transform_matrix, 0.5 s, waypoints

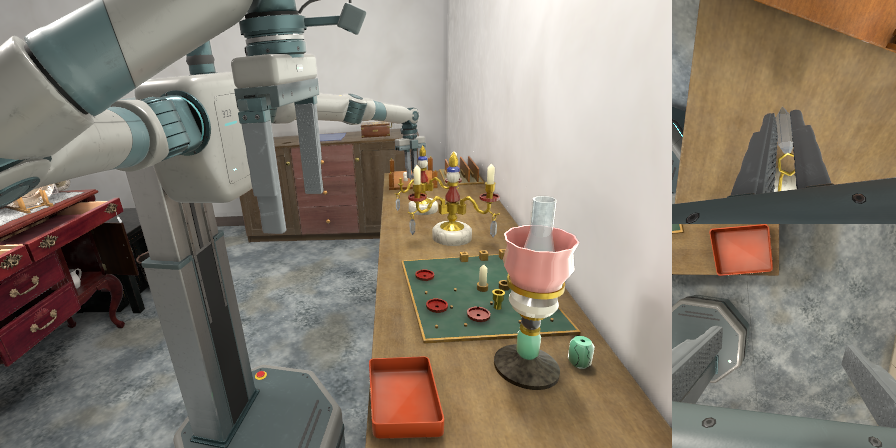R 454 -478 442, 0 0 -100, 0 -100 0, 128. L 466 864 99, 4 -9 -99, 83 56 -2, 15. Base. Camera 638 -913 594, -28 89 -37, 96 26 -9
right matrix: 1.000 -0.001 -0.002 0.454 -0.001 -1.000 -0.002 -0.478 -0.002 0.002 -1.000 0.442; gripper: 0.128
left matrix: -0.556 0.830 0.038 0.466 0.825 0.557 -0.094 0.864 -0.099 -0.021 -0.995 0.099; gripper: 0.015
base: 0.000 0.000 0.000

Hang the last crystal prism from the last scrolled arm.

right matrix: 1.000 0.000 -0.003 0.454 0.000 -1.000 -0.001 -0.478 -0.003 0.001 -1.000 0.442
left matrix: -0.562 0.826 0.046 0.472 0.819 0.564 -0.103 0.839 -0.111 -0.020 -0.994 0.085; gripper: 0.000
